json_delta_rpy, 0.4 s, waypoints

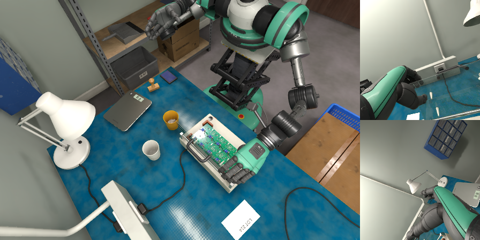R 537 -50 427, 63 77 9, 77 -60 -21, 96, tips 15 -12 123, 21 106 124, 4 106 125, -13 107 122, -28 104 102. L 706 408 217, 50 -25 -83, -87 -13 -48, 26, tips 15 -26 125, 21 -67 125, 4 -67 125, -12 -68 122, -28 -70 109. Camera 903 485 831, -30 -43 -85, -73 68 -9

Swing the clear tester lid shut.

{"right": {"position": {"x": 0.1, "y": 0.1, "z": 0.0}}, "left": {"position": {"x": -11.3, "y": -0.4, "z": 0.0}, "rotation": {"roll": 0.3, "pitch": -0.9, "yaw": -1.0}, "grip": 0.21, "thumb": {"thumb_x": 0.0, "thumb_y": -5.0, "thumb_z": -1.0}, "index": {"index_x": 0.0, "index_y": 2.0, "index_z": 0.0}, "middle": {"middle_x": 0.0, "middle_y": 0.4, "middle_z": -0.5}, "ring": {"ring_x": 0.0, "ring_y": 4.0, "ring_z": 0.0}, "little": {"little_x": 0.0, "little_y": 4.0, "little_z": 0.0}}}
